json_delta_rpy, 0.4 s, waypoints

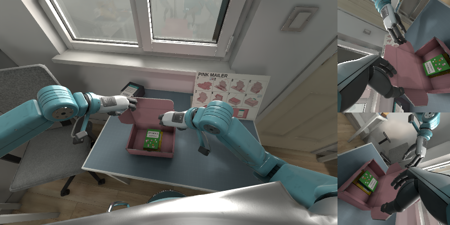R 391 -64 223, 37 -5 -93, 40 91 11, 56, tips 15 5 124, 21 76 125, 4 75 126. L 467 117 256, 42 -3 -91, -22 97 -14, 43, tips 15 -16 124, 21 -74 125, 4 -75 125. Base. Camera 135 -11 654, 60 -9 -80, -15 -99 0

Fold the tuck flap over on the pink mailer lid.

{"right": {"position": {"x": -23.8, "y": 12.1, "z": -33.3}, "rotation": {"roll": 12.9, "pitch": 5.0, "yaw": 11.7}, "grip": 0.50, "thumb": {"thumb_x": 0.1, "thumb_y": -0.2, "thumb_z": 0.1}, "index": {"index_x": 0.4, "index_y": -8.0, "index_z": 0.0}, "middle": {"middle_x": 0.0, "middle_y": -9.4, "middle_z": 0.0}}, "left": {"position": {"x": 3.5, "y": -1.2, "z": 26.6}, "rotation": {"roll": -10.7, "pitch": 7.4, "yaw": 10.4}, "grip": 0.35, "thumb": {"thumb_x": -0.1, "thumb_y": -5.3, "thumb_z": 0.0}, "index": {"index_x": 0.0, "index_y": 3.6, "index_z": -0.1}, "middle": {"middle_x": 0.0, "middle_y": 4.1, "middle_z": 0.7}}, "base": {"forward": 0.1, "left": 0.2, "turn_left": 0.0}}
